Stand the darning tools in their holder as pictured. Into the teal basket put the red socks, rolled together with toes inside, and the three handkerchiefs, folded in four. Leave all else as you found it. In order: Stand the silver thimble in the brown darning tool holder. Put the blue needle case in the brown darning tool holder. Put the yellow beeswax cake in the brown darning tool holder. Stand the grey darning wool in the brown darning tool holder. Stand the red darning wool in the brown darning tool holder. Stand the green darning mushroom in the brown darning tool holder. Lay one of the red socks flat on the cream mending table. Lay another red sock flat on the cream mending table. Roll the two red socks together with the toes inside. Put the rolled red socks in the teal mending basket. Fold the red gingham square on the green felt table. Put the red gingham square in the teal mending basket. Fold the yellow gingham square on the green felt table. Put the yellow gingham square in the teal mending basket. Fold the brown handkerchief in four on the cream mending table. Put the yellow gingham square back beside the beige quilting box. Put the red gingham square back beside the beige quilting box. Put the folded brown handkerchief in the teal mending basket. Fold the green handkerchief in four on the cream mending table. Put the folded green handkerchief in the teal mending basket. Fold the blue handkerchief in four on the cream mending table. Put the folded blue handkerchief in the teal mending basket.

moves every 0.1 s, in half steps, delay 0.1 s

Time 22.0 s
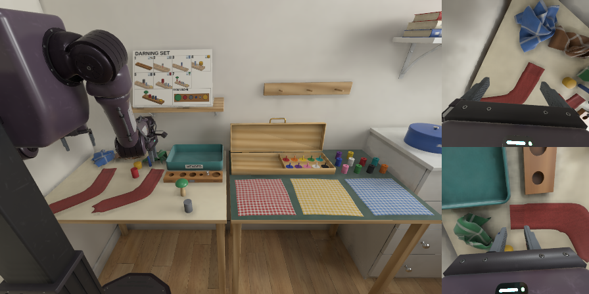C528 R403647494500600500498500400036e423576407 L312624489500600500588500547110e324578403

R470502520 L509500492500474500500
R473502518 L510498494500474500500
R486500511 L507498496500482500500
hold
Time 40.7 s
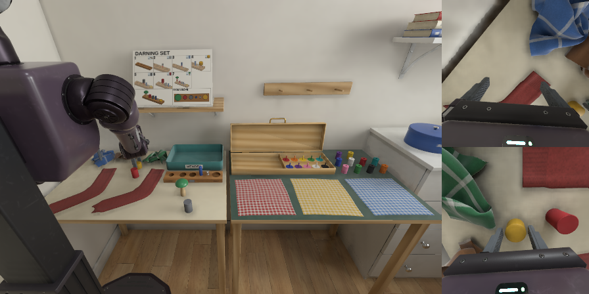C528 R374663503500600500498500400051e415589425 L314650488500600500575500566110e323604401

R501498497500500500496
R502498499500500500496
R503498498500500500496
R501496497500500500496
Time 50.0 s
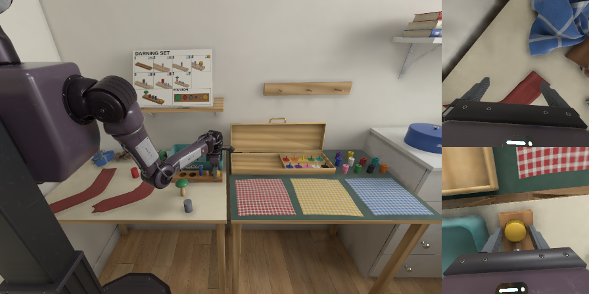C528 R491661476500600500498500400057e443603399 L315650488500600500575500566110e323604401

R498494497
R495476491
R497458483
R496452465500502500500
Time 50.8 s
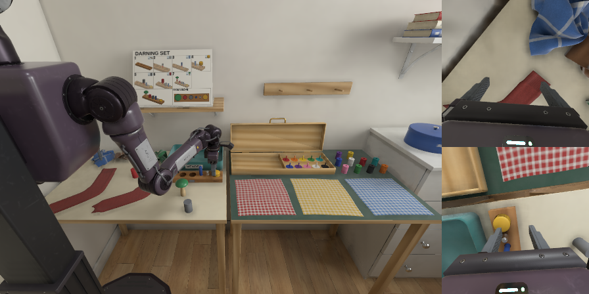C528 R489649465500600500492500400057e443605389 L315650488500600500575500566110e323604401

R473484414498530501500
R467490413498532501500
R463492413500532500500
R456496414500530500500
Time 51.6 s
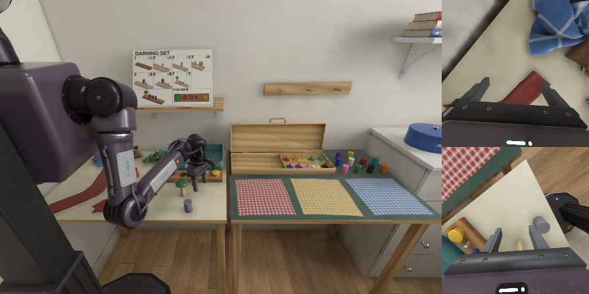C528 R474646430500600500449500414057e432602354 L314649488500600500575500566110e323604401

R452512450498522501500
R461518461498520501500
R470520473500516500500e479486480
R483512487e492494491
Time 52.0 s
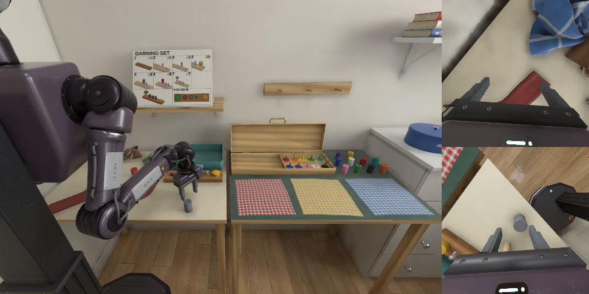C528 R464649419500600500434500424057e425596343 L314649488500600500575500566110e323604401

R494504494500502500500e502500499
hold
hold
hold
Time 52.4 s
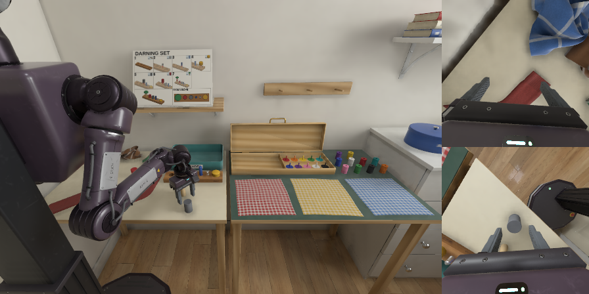C528 R462650417500600500432500427057e423595341 L314650488500600500575500566110e323604401

hold
R502500499
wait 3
Re511502503
Re530504503
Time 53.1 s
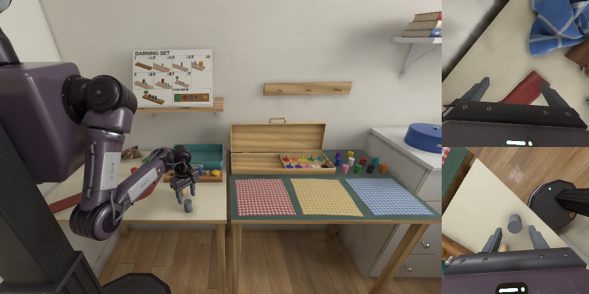C528 R462651417500600500432500427057e423596342 L314650488500600500575500566110e323604401

Re544506504
Re550506503
Re554504505
Re558502508
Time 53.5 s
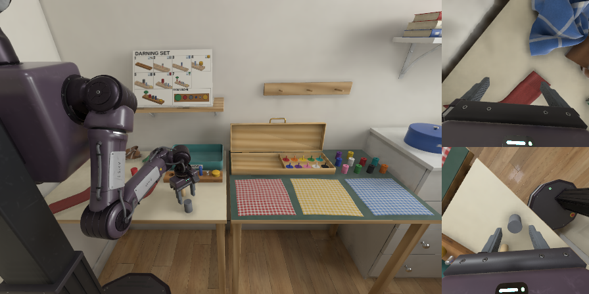C528 R462651417500600501432501427057e431596342 L314650488500600500575500566110e323604401

Re561498508
R501504497e543500510
R502512499e502506511
R500518500e469512514
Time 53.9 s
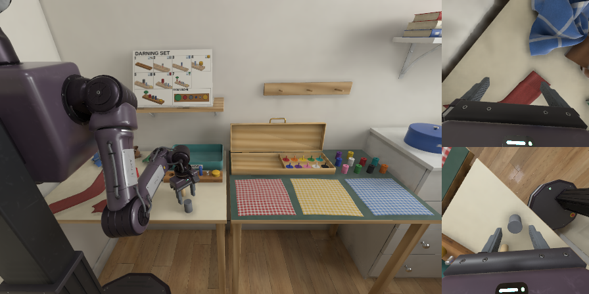C528 R462651417500600500432501427057e441596343 L314649488500600500575500566110e323604401

R500522500e452514517
R500524500e443514522
R500526500
R501526497
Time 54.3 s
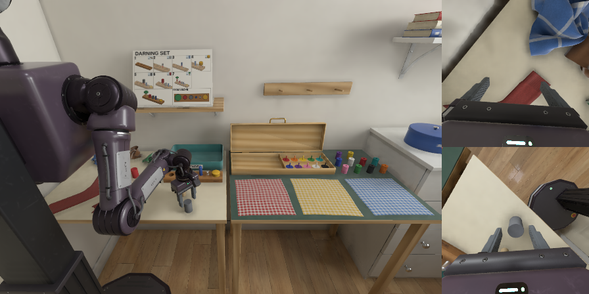C528 R462656418500600500432500427057e432599347 L314649488500600500575500566110e323604401

R501522497
R499516498
hold
hold
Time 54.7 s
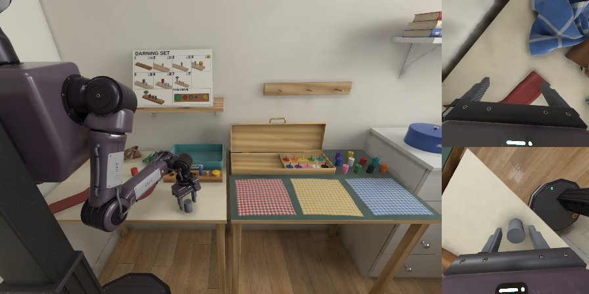C528 R462661418500600500432500427057e421600352 L314650488500600500575500566110e323604401

hold
R501500497500500500496
hold
hold
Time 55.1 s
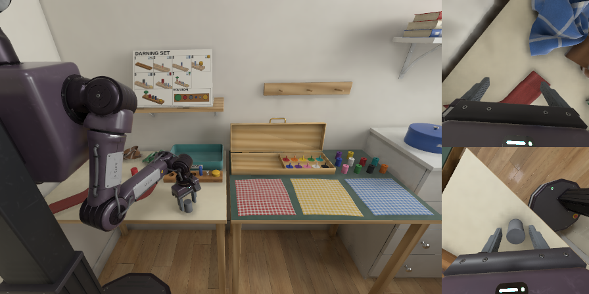C528 R462661418500600500432500427057e420600353 L314649488500600500575500566110e323604401

R499500498500500500496
hold
R499498498500500500496
hold
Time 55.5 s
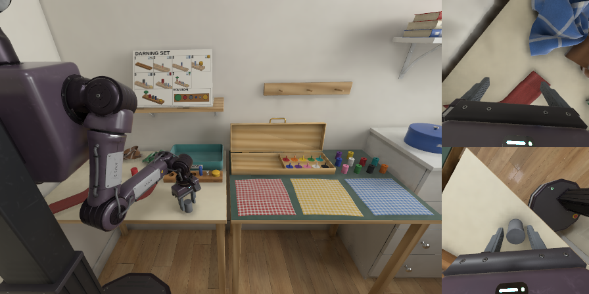C528 R462661418500600500432500427050e421600353 L314650488500600500575500566110e323604401

R501500497501500502496
hold
R499500498500500500496
hold
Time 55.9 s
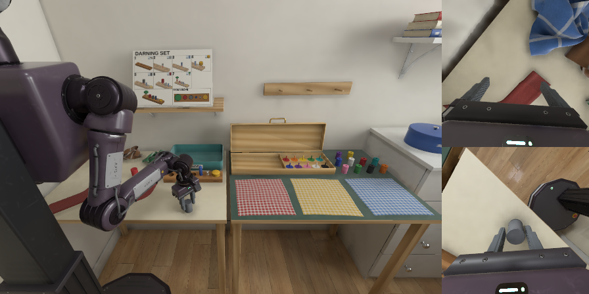C528 R462661418499600500432500427042e420600353 L314650488500600500575500566110e323604401

R501500497500500500496
hold
R499500498502500499496
hold
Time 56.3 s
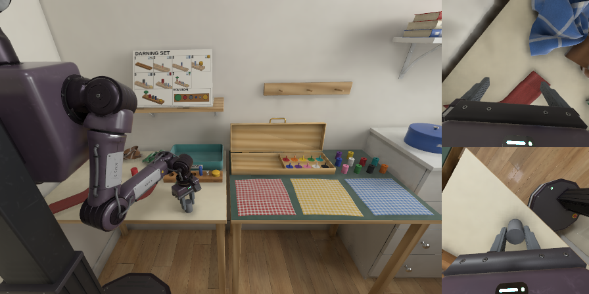C528 R462661418500600500432500427035e421600352 L314649488500600500575500566110e323604401

R499500498500500500496
hold
hold
R510482501500496500500e536496479
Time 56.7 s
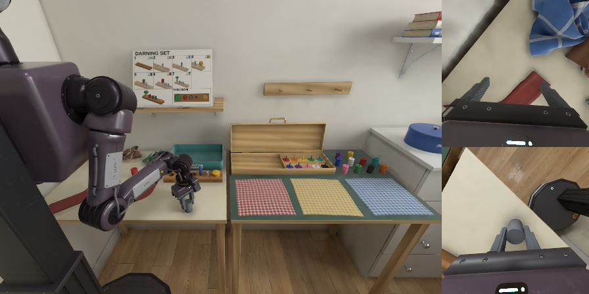C528 R462661418500600500432500427035e420600353 L314650488500600500575500566110e323604401

R516466504500490500505e561494466
R528462512500484500500e556496481
R539466523501484502500e544504504
R545472536500482500500e547512525
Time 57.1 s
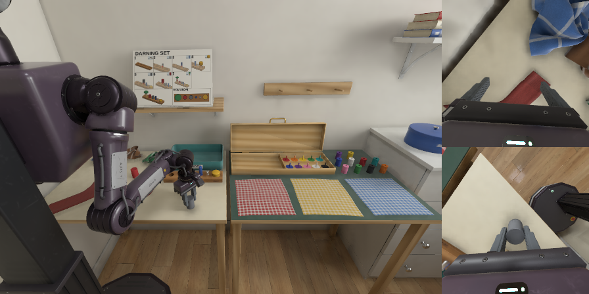C528 R466655419500600500437500422035e429599348 L314649488500600500575500566110e323604401

R544478551502480499500e549514540
R535480563502478499500
R524484572502478499500
R506486578500476500500
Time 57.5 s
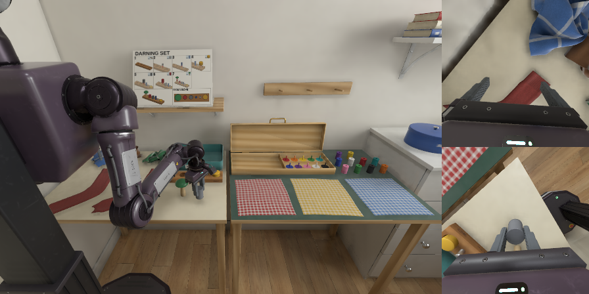C528 R475650430500600500449500414035e440602356 L315650488500600500575500566110e323604401

R489488581501476502500
R474490578502476499500
R461490576502476499500
R456492570502478499500
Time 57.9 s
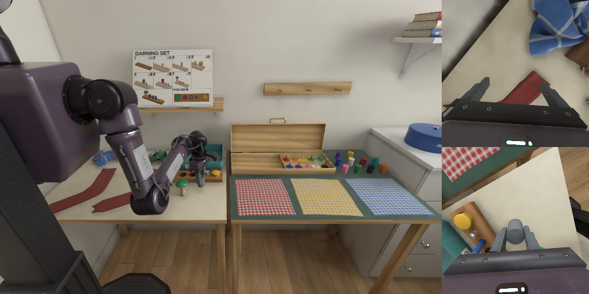C528 R474648448500600500466500406035e447604369 L315649488500600500575500566110e323604401

R453494565503478501500
R453498562501478502500
R457502560500478500500
R468508556500480500500
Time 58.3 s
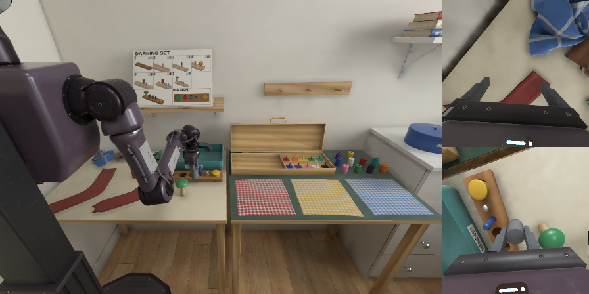C528 R464647463500600500483500402035e448605380 L314649488500600500575500566110e323604401

R479516552503482501500
R491524540503486501500
R497526527500490500500
R500516512500494500500
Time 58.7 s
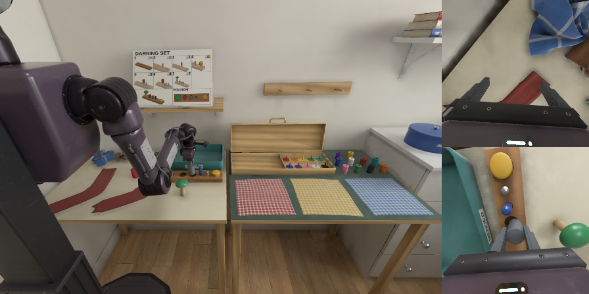C528 R459651475500600500496500400035e443605390 L314650488500600500575500566110e323604401

R501504502
hold
hold
hold
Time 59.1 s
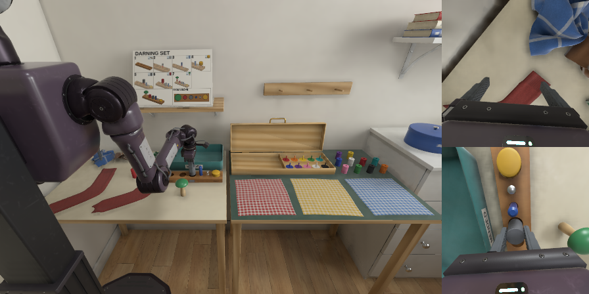C528 R459654476500600500499500400035e441605392 L314649488500600500575500566110e323604401

hold
R499500498
R499502498
R499506498
R499508498
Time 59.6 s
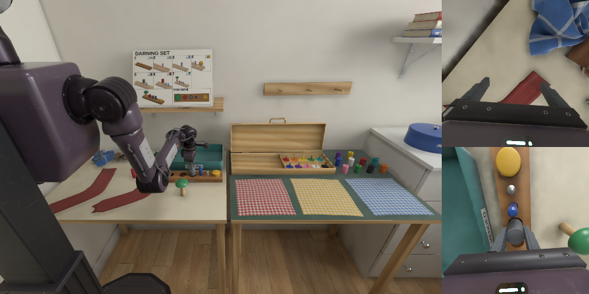C528 R459654476500600500499500400035e441605392 L314650488500600500575500566110e323604401

R499510498
R501510497
R501508497
R499508498
